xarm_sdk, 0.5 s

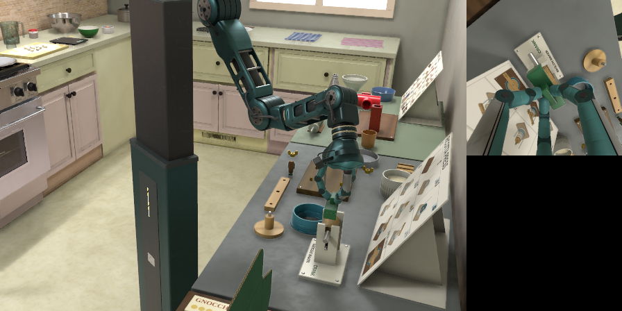R 91 -513 1052, -1 6 -100, 44 90 5, 12, tips 0 -13 149, 16 9 151, -10 6 149. Base. Camera -804 -1286 1658, 54 74 -40, 81 -59 2
arm.set_servo_cartesian([90.6, -512.6, 1052.0, 177.2, -2.1, 154.0])
arm.set_gripper_position(68)
arm.move_thumb(0.0, -12.6, 149.0)
arm.move_index(15.7, 9.1, 150.9)
arm.move_middle(-10.1, 5.9, 148.8)
base.move(0.0, 0.0, 0.0)

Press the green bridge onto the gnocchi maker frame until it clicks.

arm.set_servo_cartesian([90.4, -513.3, 1038.2, 176.0, -2.3, 152.7])
arm.set_gripper_position(0)
arm.move_thumb(0.0, 4.0, 138.7)
arm.move_index(-12.5, -7.1, 130.9)
arm.move_middle(11.6, -6.4, 132.2)
